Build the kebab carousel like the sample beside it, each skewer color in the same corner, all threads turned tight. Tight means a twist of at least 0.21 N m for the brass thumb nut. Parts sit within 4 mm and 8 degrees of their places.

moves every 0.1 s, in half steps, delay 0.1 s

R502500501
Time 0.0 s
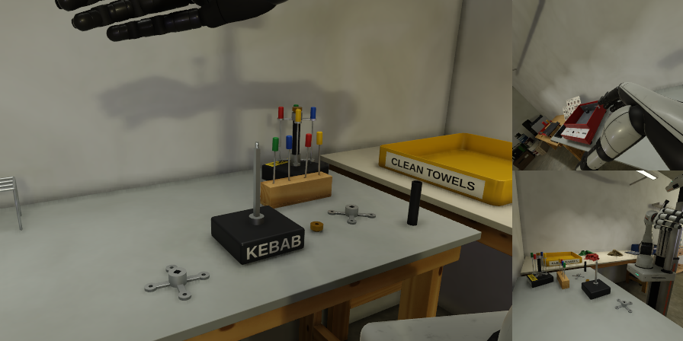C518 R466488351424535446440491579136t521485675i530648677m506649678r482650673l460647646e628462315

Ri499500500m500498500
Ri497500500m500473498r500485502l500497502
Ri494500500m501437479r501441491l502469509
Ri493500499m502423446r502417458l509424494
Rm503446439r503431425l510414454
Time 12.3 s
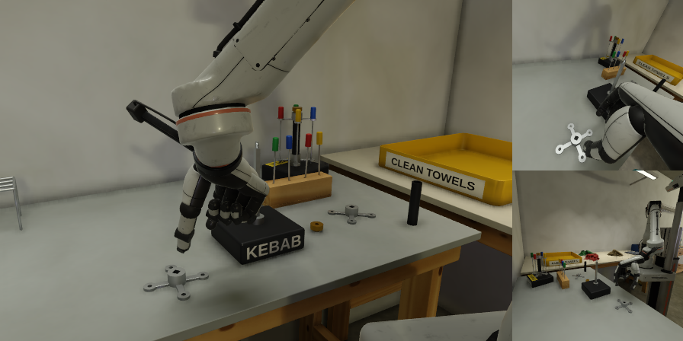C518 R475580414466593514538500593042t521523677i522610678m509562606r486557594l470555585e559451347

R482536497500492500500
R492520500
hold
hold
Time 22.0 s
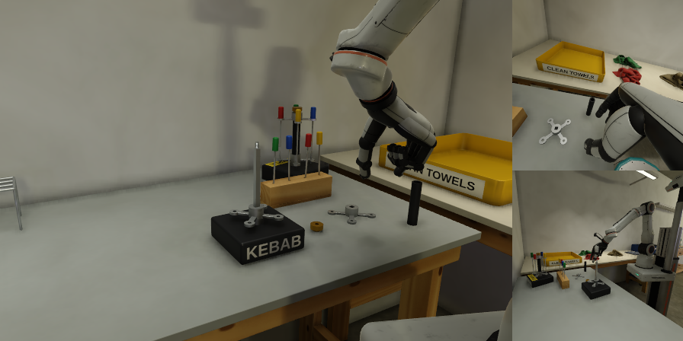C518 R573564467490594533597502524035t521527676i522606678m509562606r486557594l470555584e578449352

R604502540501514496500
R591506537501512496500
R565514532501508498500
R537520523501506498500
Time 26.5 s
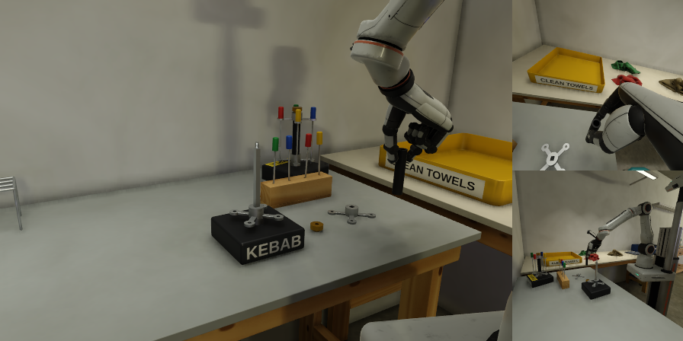C518 R576556476492594533597499526007t521547676i522586678m509564590r486561579l469559572e578449353

R403436465499476502500
R401438465499476502500
R399438464499474502500
R399438464499474502500
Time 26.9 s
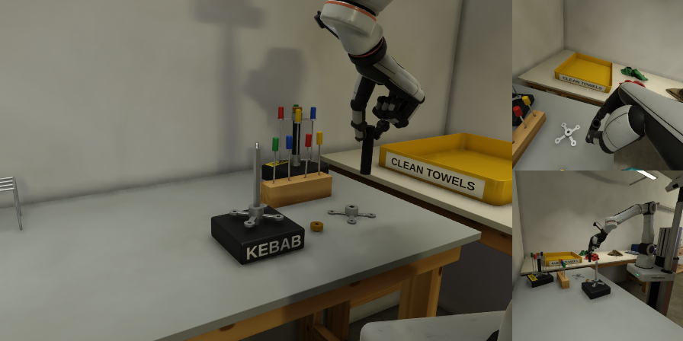C518 R554542468486594531591499542007t521547676i522586678m509564590r486561579l469559572e580447343

R397440464499474502500
R394442463499474502500
R396446462499476502500
R396446462499478502500
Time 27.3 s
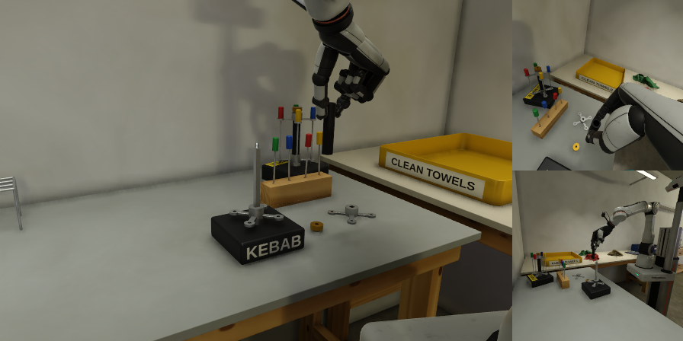C518 R531529460481594528582499558007t521547676i522586678m509564590r486561579l469559572e582447340

R397452464499480502500
R404462468499482502500
R427480475499488502500
R454498484499494502500
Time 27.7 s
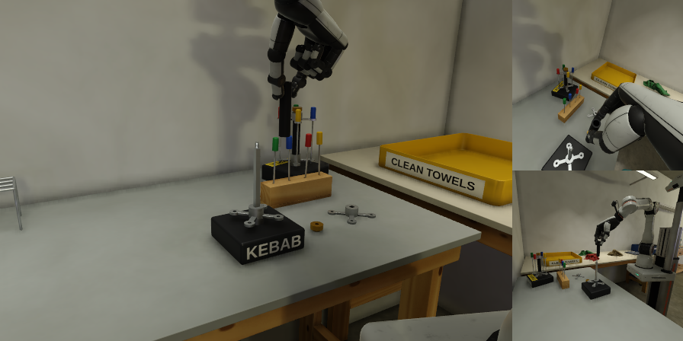C518 R510520452477594525574499568007t521547676i522586678m509564589r486561579l469559572e579447342

R479504493501496502500
hold
hold
R502498499
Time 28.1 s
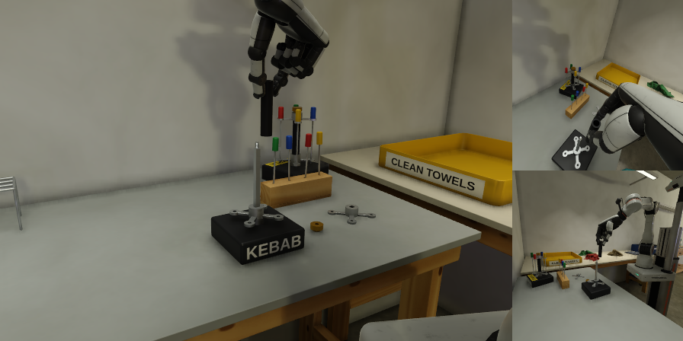C518 R506520451477594525572499569007t521547676i522586678m509564589r486561579l469559572e578448342

hold
R495500505
R484504519
R478510525
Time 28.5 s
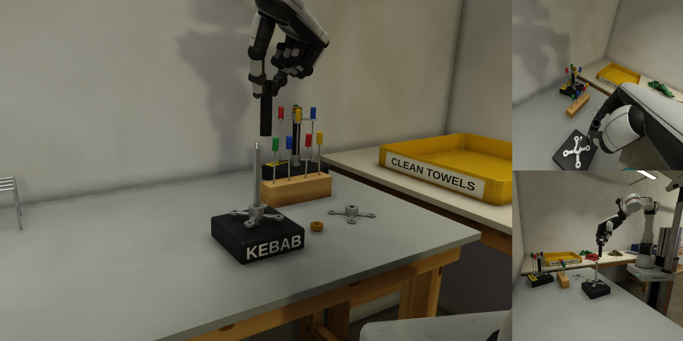C518 R505520452476594525572500569007t521547676i522586678m509564589r486561579l469559572e576448344

R481518522
R489520513
R497520505
R504514499
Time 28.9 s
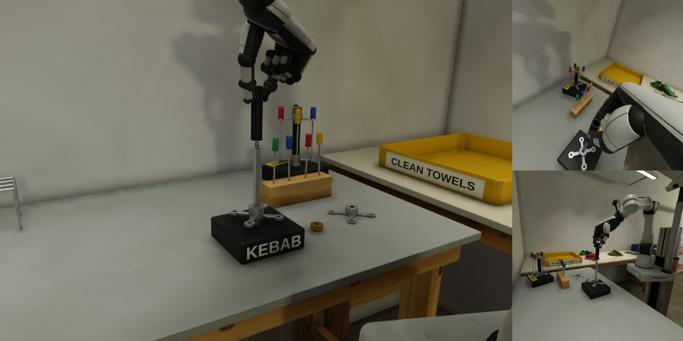C518 R500525456477594525572500569007t521547676i522586678m509564589r486561579l469559572e572449347

R504506499
hold
hold
R503498497
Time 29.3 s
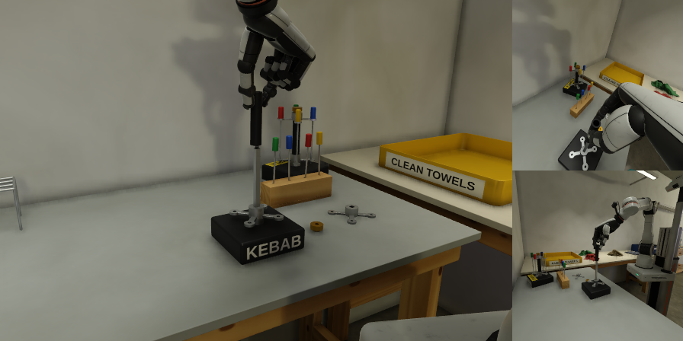C518 R501526456476594525572500569007t521547676i522586678m509564589r486561579l469559572e572449347

hold
hold
hold
R503498497t502510497
hold
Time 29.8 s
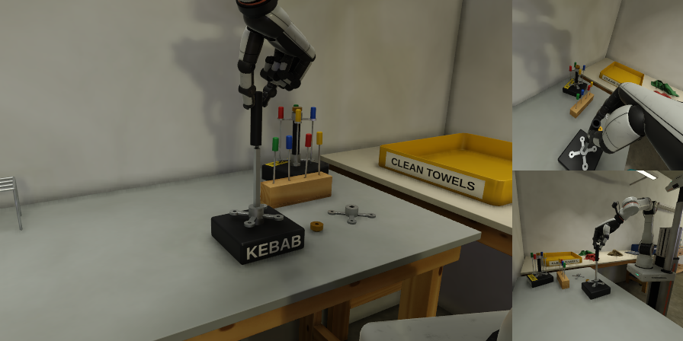C518 R501526456476594525572500569007t521547676i522586678m509564589r486561579l469559572e573448347

hold
hold
R504516499
R504536499
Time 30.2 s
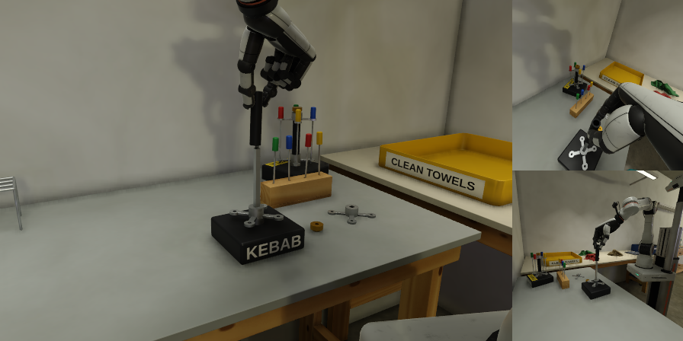C518 R501526456476594525572500569007t522547676i522586678m509564589r486561579l469559572e572448347

R502560499
R502582499
R502588501
R502588499
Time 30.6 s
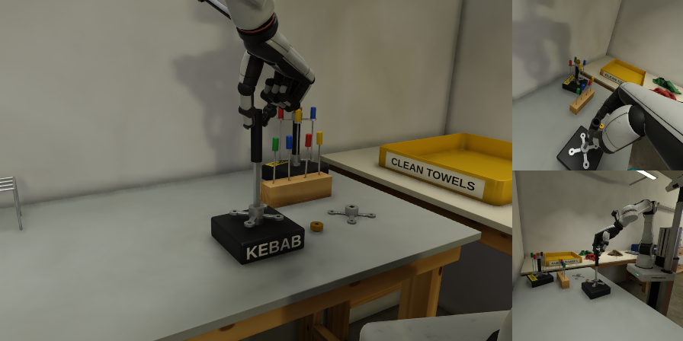C518 R501541456476594525572500569006t523547676i522585678m509564589r486561579l469559572e569449350

R501574498
R501558498
R502540499
R502528499
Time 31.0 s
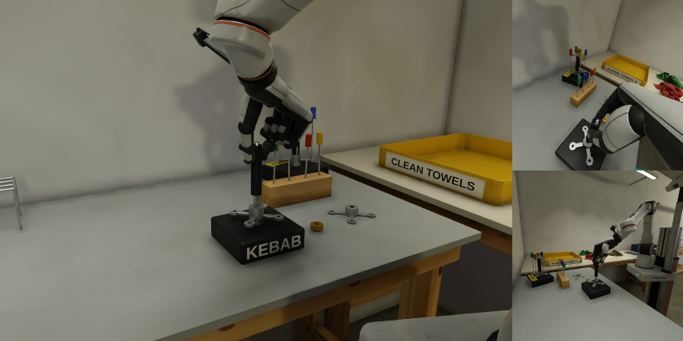C518 R501556456476594525572500569006t522547676i522586678m509564589r486561579l469559572e565451354

R502514499
hold
hold
hold
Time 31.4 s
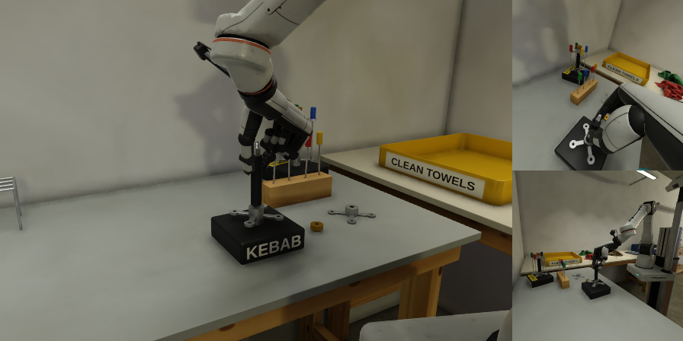C518 R501559456476594525572500569006t522547676i522586678m509564589r486561579l469559572e564451354

Rt500505499i501495499
Rt501500500i500499500
Rt500499500i500501500
R503496497t500498500i500501500
R511484489t500498500i500502500
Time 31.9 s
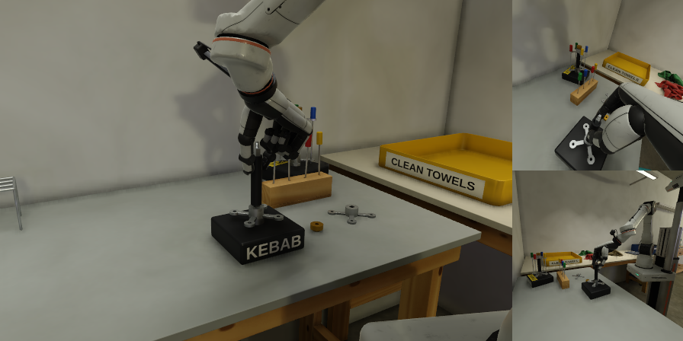C518 R501559456476594525572500569009t522545676i522587678m509564589r486561579l469559572e564451354

R523470479t500497500i499503500
R543460476t500492500i499509500m500498504r500500504l501498504
R561464479500502500500t500486500i500514499m500496506r500498505l500498505
R580488505500504500500t500483500i500517499m500499510r500497510l501497508
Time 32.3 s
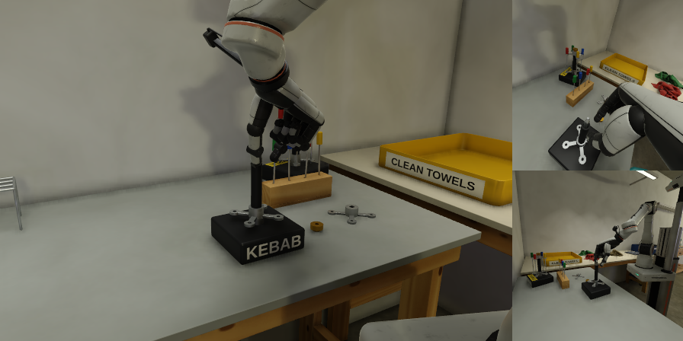C518 R509552451476594525572500569021t522537676i522596678m509561593r486560583l469558575e573448347

R590516533500504500500t500486500i500514500m500500506l500499505
R595534552500506500500m499501508r500500505l500500504
R592540555500508500500m499501506r500500503l500500502
R588544557499508498500r500500503l501500502
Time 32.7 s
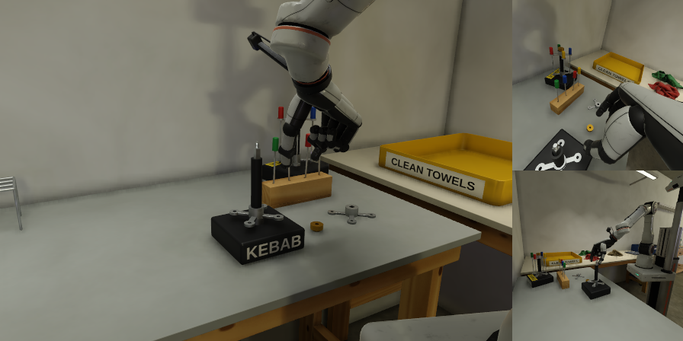C518 R528558461476594525575501566041t522523676i522610678m509561603r486558590l469556581e576448347

R586546557501508498500r500500503l501500502
R584548558504510499500m500500501r500500502l501500502
R581550559504510499500
R579554561502510499500l500499501
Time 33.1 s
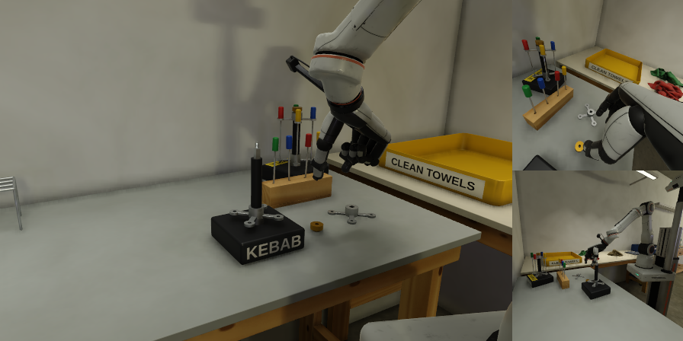C518 R546569474478594527578501562042t522523676i522610678m508562605r486558593l470556584e574450357

R577556562502508499500
R570556559504508499500
R558552552
R538546539
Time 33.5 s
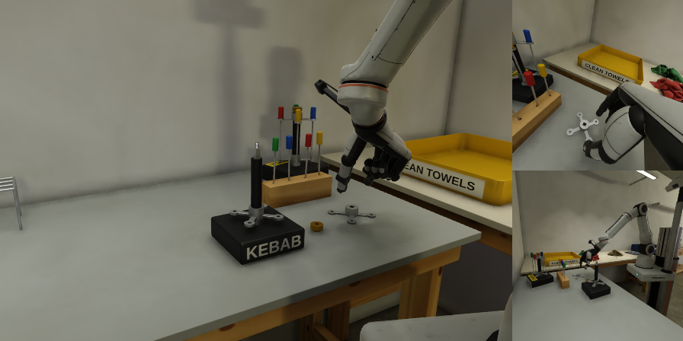C518 R561581487478594528581501559042t522523676i522610678m508562605r486558594l469555584e573454371

R517534524501504498500
R503518512
hold
R499498498502500499500
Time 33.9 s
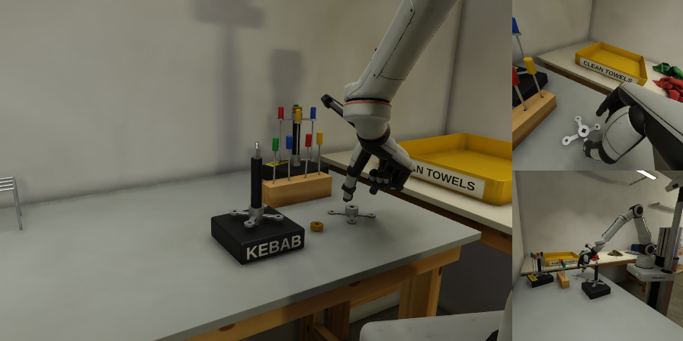C518 R563586490480594528582500557042t522523676i522610678m508562605r486558594l469555584e573457376

hold
hold
R500498500
hold
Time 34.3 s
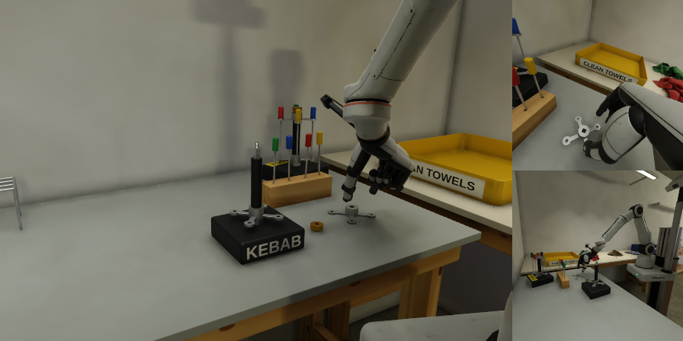C518 R563586490480594529582500557042t522523676i522610678m508562605r486558594l469555584e572457376

R499504502t500506500i500495500
R493518506
R489530511i500495500
R489534513t499504500i499495500
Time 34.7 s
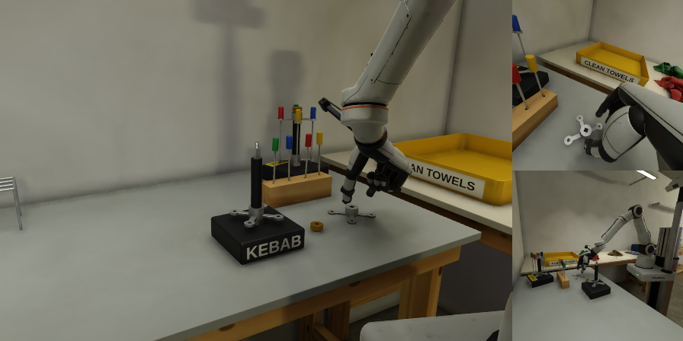C518 R561590492480594528582500557034t522528676i522606678m508562605r486558594l469555584e571459380

R491534513502498499500t499504500i499495500
R492530508i500495500
R495522505t500504500i500494500
R497514503i500494500
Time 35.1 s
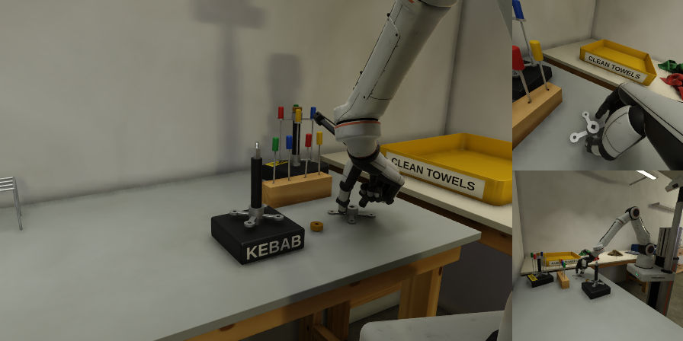C518 R560597494480594529581500558028t521532676i522600678m509562605r486558594l469555584e569463385

R500508500t501504500i500494500
Rt500504500i500494500
Ri500494500
Rt500504500i500494499
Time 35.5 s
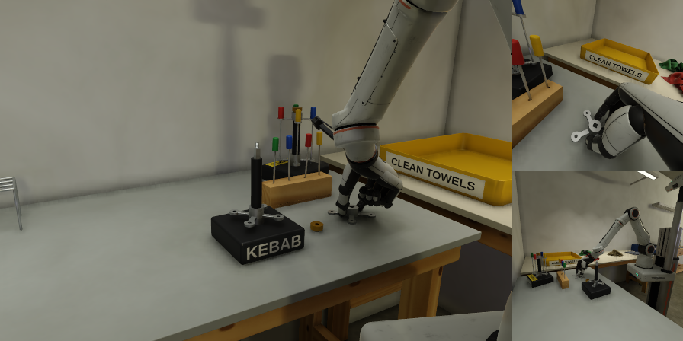C518 R559598495480594529581500558020t521537676i522593679m509562605r486558594l469555584e569463386

Rt500504500i500494499
Rt500504500i500494500
Rt500499500i499500500
Rt500503499i500497499m500500499r500500499
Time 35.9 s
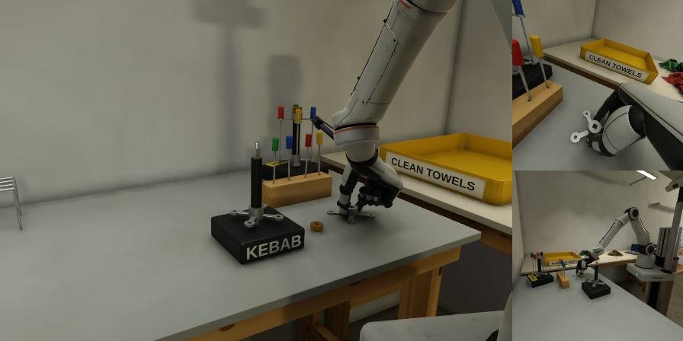C518 R559598495480594529581500558016t521538677i522590678m509562605r486558594l469555584e569463386

Rt501507498i501494497m500500496r500500496l501501497
Rt501510498i501492498l501501496
Rm500500495r500500496
Ri501492498m500500495r500500496l501501496
Rt500509498i501491498r500500496
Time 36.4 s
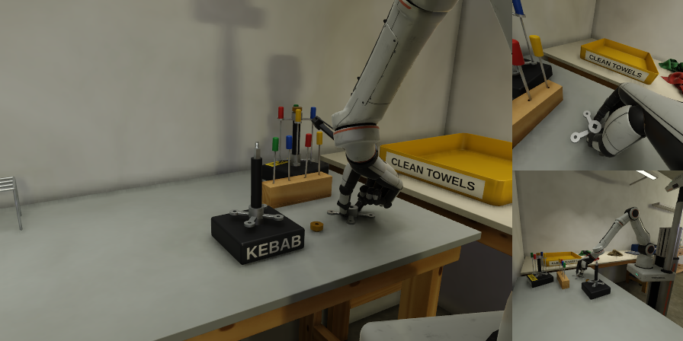C518 R559598495480594529581500558014t522540676i522589678m509562600r486558589l470556580e569463386

R498498501m500500496r500501496l501501497
Rm500500496r499501496l500501497
hold
Rt501510498m500500496r499501496l500501497
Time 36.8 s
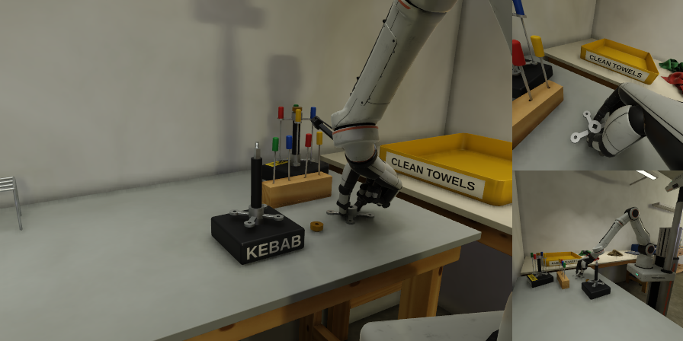C518 R559598495480594529581500558014t521540676i522588678m509563595r486558584l470558576e568463386

hold
R501494498m500501496r500501497l500501497
R501476498m500501497r500502498
R499454496
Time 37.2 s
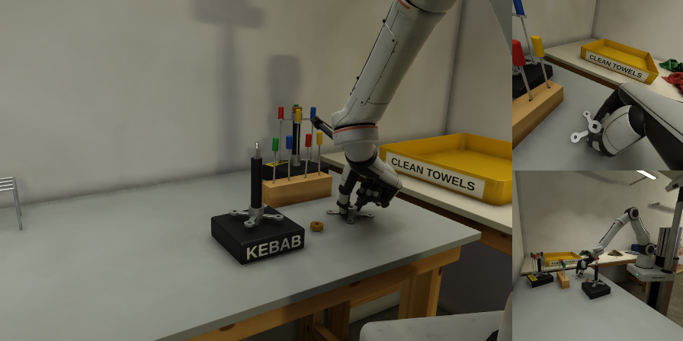C518 R559597495480594529581500558014t521540676i522589678m509563591r486559580l469559573e569463385

R489430489
R478416479
R462408467498502501500
R448410456498504501500
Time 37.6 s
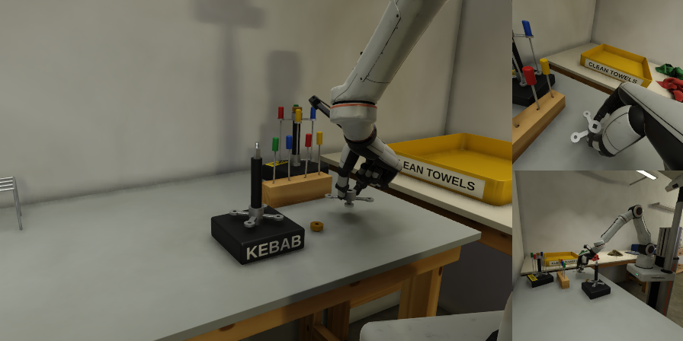C518 R556582492480593530582499558014t521540676i522589678m509564589r486560579l469559572e570456374

R441412450
R440418448498502501500
R437418445
R435418443498502501500
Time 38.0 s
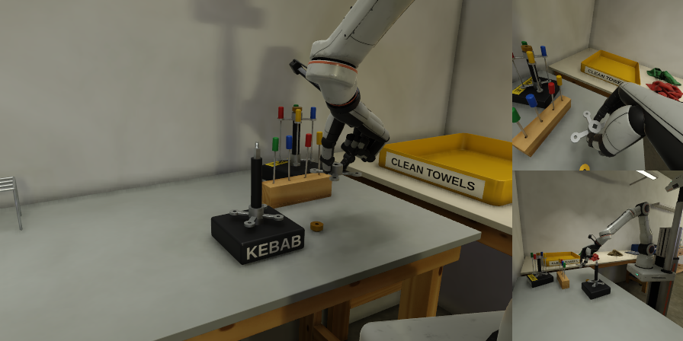C518 R543563481481593530583499555014t521540676i522589678m509564589r486560579l469559572e571451360

R433420444498504501500
R433426444
R430426441499502502500
R429430439
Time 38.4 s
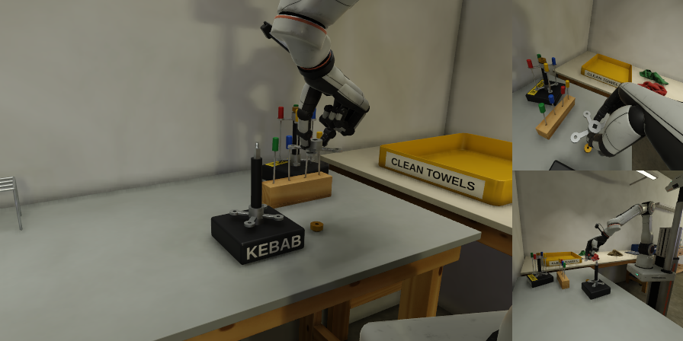C518 R528546469482593531585499553014t521540676i522589678m509564589r486560579l469559572e573449351

R427436439498502501500
R425444438
R425468438496502501500
R430494443
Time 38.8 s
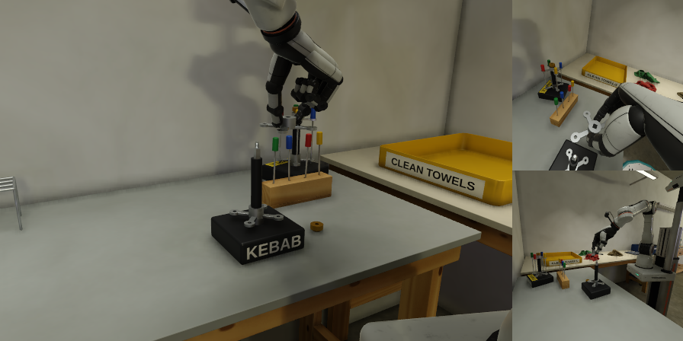C518 R512533456482593531586499552014t521540676i522589678m509564589r486560579l469559572e572449348

R454520463
R483532484
R499522496499500502500
R502506499
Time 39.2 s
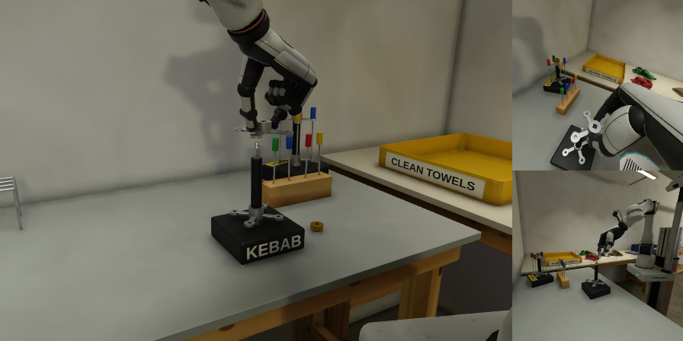C518 R504538449482594530586500551014t521540676i522589678m509564589r486560579l469559572e569449349

hold
hold
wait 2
R504500499
hold
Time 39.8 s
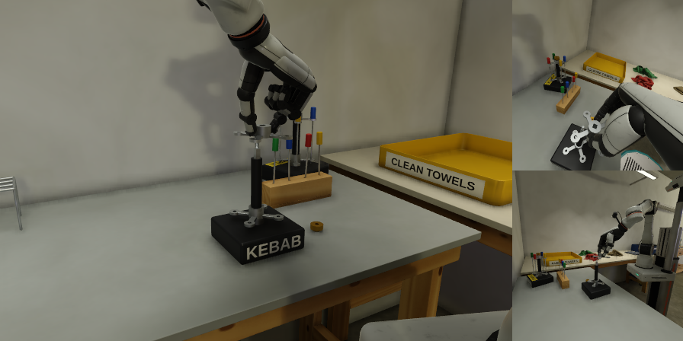C518 R504538449482594530586500551014t521540676i522589678m509564589r486560579l469559572e568449349

hold
hold
R497500518502500499500
R489506534502498499500
R489514534
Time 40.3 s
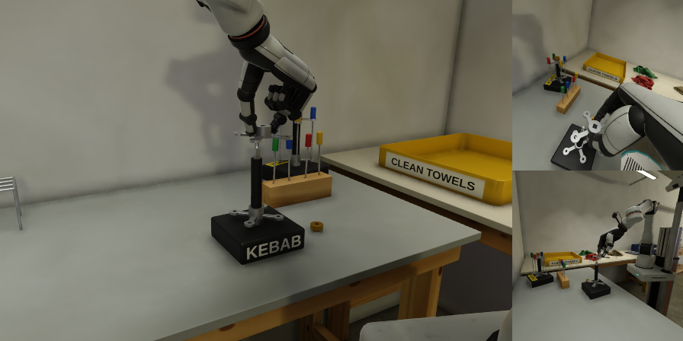C518 R503539452482593531586500551014t521540676i522589678m509564589r486560579l469559572e566450351

R492518525502498499500
R495520512
R501518502
R501510498
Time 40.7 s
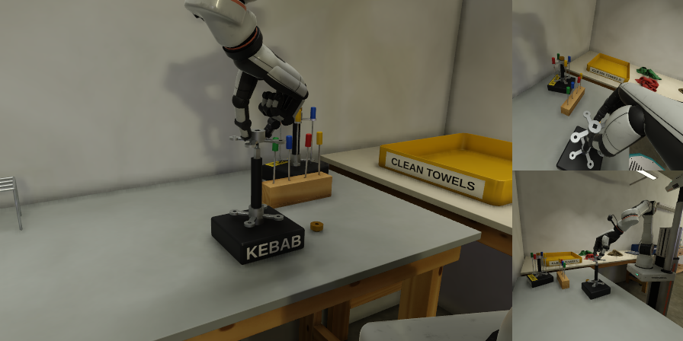C518 R501543456482593531585499552014t521540676i522589678m509564589r486560579l469559572e563451354

hold
hold
hold
R504514499500498500500
R504528501500494500500
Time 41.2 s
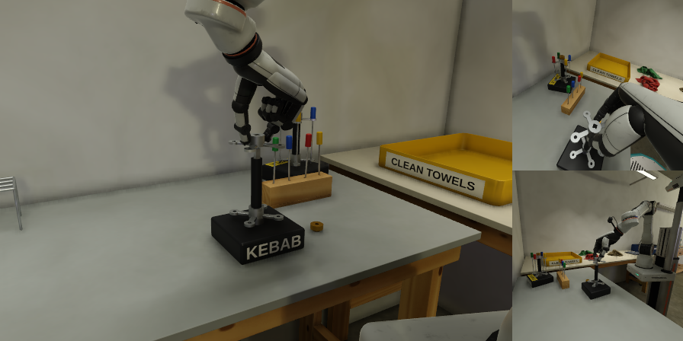C518 R501544456482593531585499552014t521540676i522589678m509564589r486560579l469559572e563451354

R504532501500490500500
R504522499500490500500
R504512499500494500500
hold
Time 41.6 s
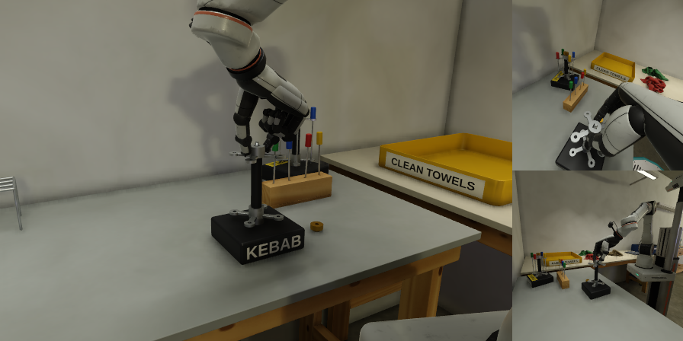C518 R501551456481593530582499558014t521540676i522589678m509564589r486560579l469559572e563451354

hold
hold
R502500499t500507499i501493498
R499502498t500502499i500498499
Rt500499500i500501500
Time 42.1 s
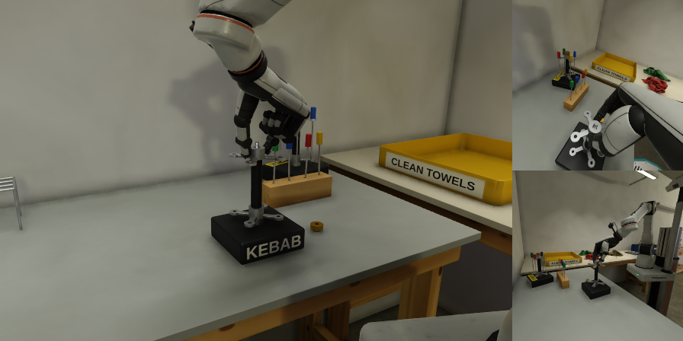C518 R501551456480593530582499558015t521540676i522589678m509564589r486560579l469559572e563451354

R499500498t500499500i500501500
R499498498t500498500i500502500
R501494498t500497500i500502500
R506484498t500494500i500507500m500499502r500499502l500499502
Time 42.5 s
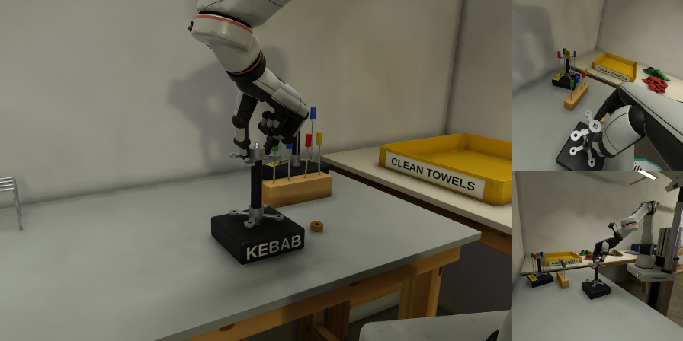C518 R501551456480593530582499558019t521538676i522592678m509564589r486560579l469559572e563451354

R510472497t500490500i500513500m500500503r500496504
R509466495t500486500i500516500m500499510r500498508l501497507
R507468494i500512500r500499506l501498504
R503480497t500495500m500500509r500500504l501498508
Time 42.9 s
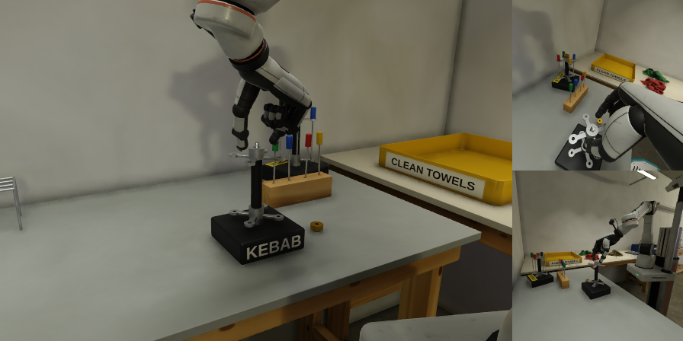C518 R502545455480593530581499558040t521524676i522608678m509562598r486558587l469556578e566450352

Rm500500507r500500503
Rr500500503l501499505
Rr500500503
Rr500500502
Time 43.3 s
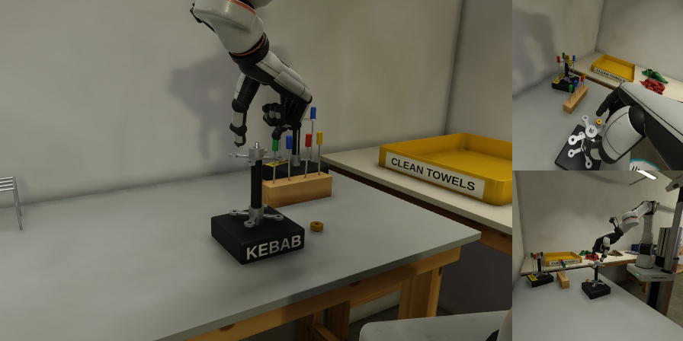C518 R502544455480593530581499558042t521523676i522610678m509562605r486557591l470555584e566450352

Rt500496501i501506501m499499506
Rt500484502i504515502m498501529r500500501l500500501
Rt500475502i506529501m498531559r500500502
Rt501472499i508527499m500577562
Rt500477496i504520496m501573539
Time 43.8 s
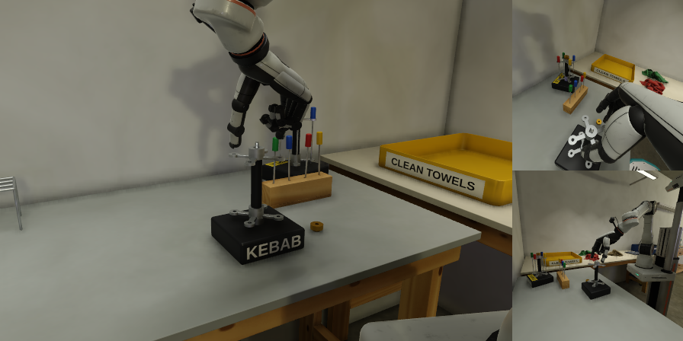C518 R502544455480593530581499558083t521502679i527635680m507577654r486557593l469555585e566450352

Ri506509498m502551512r500500501
Ri504506498m501522500
hold
hold
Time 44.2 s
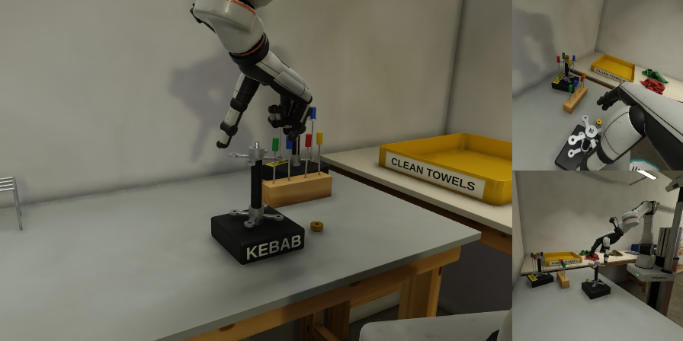C518 R502544455480593530581499558136t521484675i533647677m509646678r486557594l469555585e566450352

hold
hold
R516484504500494500500t500509502i500494501m500497500
R535472513499486496500t500514502i500488501m500491500
R566478527496476493500t500516501i500486501m500488500
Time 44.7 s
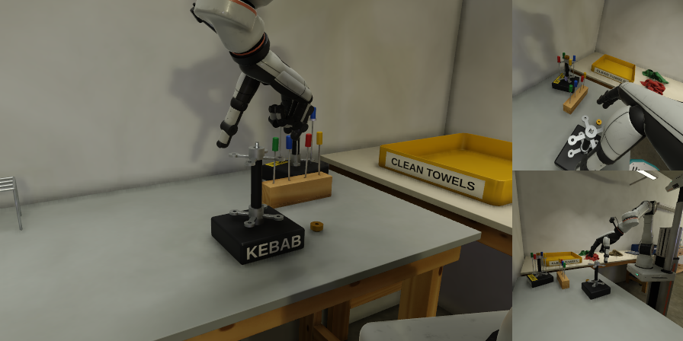C518 R504542456480594529580498561135t521489676i534644678m509647678r486557594l469555585e569449350

R590500540492466488500t500512500i500488500m500488500
R602524545492454486500t500510500i500489500m500488500
R600546545493448483500t500512500i500489500m500488500
R585566539493446481500t500513500i500488500m500488500
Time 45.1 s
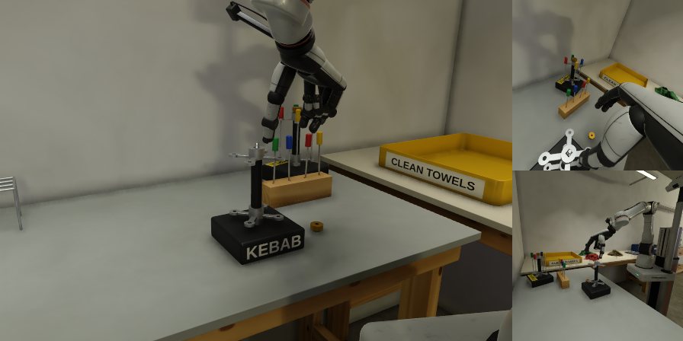C518 R522544464482597517558496581102t521506677i534627678m509631678r486557594l469555585e578448346

R572584534492444479500t500511500i500489500m500488500
R556600528492444479500t500509500i500488500m500488500
R539608522493448481500t500509500i500495500m500488500
R523610514496456485500t500502500i500495500m500495500
